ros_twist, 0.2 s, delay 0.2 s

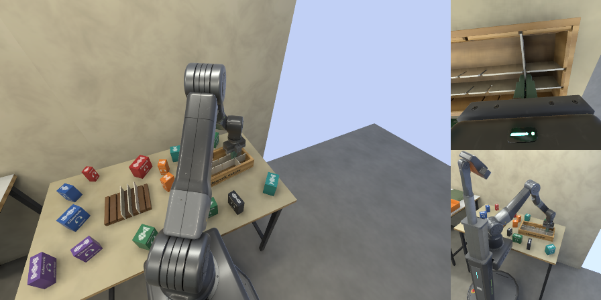R 497 -378 51, 0 1 -100, 8 -100 -1, 2. Base. Camera -94 -38 769, 64 -32 -70, -44 -90 0

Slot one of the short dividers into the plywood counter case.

twist: {linear: {x: 0.001, y: 0.001, z: 0.013}, angular: {x: 0.00, y: 0.00, z: 0.00}}
gripper: {position: 0.016}
cmd_vel: {linear: {x: 0.000, y: 0.000}, angular: {z: 0.00}}
